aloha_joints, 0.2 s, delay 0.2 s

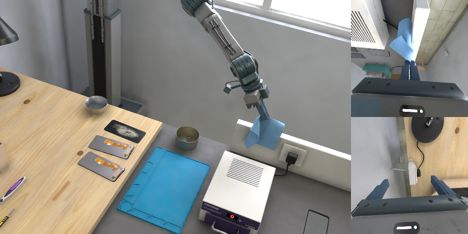R joints 48 0 68 0 -115 0, 725 -239 284, 0 0 -100, 0 100 0, 110. L joints 25 58 34 23 -57 55, 420 972 184, 0 57 -82, -100 0 0, 2. Torso joints 919. Camera 1561 995 1060, -73 -23 -65, -37 92 9
[0.433, 1.013, 0.592, 0.400, -1.002, 0.961, 0.02, 0.833, 0.002, 1.183, 0.002, -2.015, -0.001, 1.00, 0.919]

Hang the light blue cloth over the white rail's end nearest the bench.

[0.212, 1.053, 0.671, 0.531, -0.936, 1.039, 0.03, 0.836, 0.002, 1.174, 0.002, -2.010, -0.001, 1.00, 0.919]
